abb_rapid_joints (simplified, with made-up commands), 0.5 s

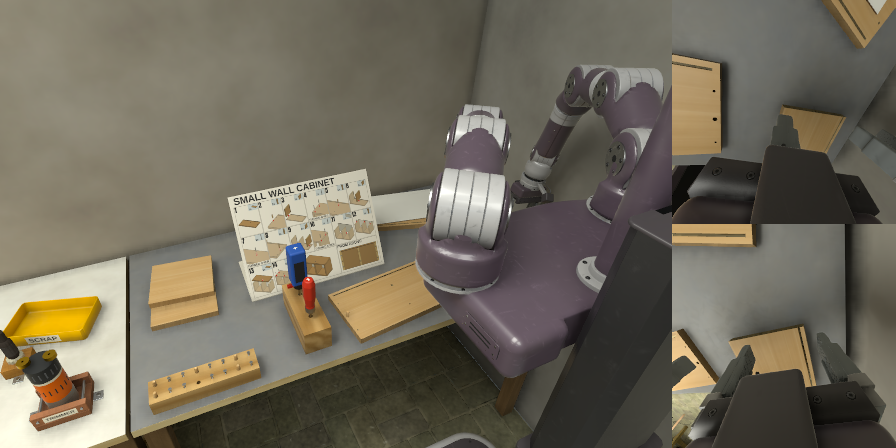R joints 30 64 25 68 21 25 -46, 461 -379 908, 7 14 -99, -5 -99 -14, 90. L joints -41 79 10 58 24 21 27, 456 -196 905, 9 -27 -96, 12 -95 28, 0. Torso joints 905. Base. Camera -336 556 1659, 76 -31 -57, -39 -92 -2
T_ROB_R: MoveAbsJ [29.8,64.2,24.9,67.6,21.2,25.2,-46.1], v10, fine, tool0;
T_ROB_R: g_MoveTo 90.0;
T_ROB_L: MoveAbsJ [-40.9,79.0,9.9,57.6,23.9,20.6,27.2], v10, fine, tool0;
T_ROB_L: g_MoveTo 0.0;
Set_torso [905.2];
Set_base [0.0,0.0,0.0];

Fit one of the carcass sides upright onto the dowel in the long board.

T_ROB_R: MoveAbsJ [29.2,74.0,23.7,60.0,22.1,24.2,-46.5], v150, fine, tool0;
T_ROB_L: MoveAbsJ [-41.8,91.6,6.8,47.0,22.4,21.4,29.6], v150, fine, tool0;
